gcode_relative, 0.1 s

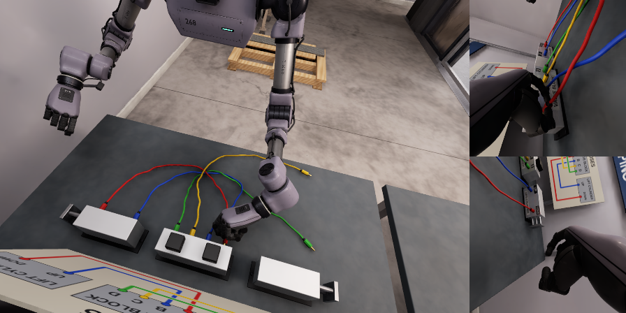R 437 -381 162, 47 -40 -79, 76 63 13, 11, tips 15 28 109, 23 65 110, 5 44 74, -11 40 66, -27 37 59. L 595 212 51, 64 -10 -76, -14 96 -24, 3, tips 16 -34 108, 22 -57 109, 5 -46 63, -12 -43 56, -28 -41 50. Base. Camera 778 227 700, -60 -8 -79, -24 97 9

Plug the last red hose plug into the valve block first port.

T1 G91 G1 X0.0 Y0.0 Z0.0 A0.0 B0.0 C0.0 S11.7
T2 G91 G1 X1.5 Y-0.2 Z0.3 A0.0 B0.0 C0.0 S0.3
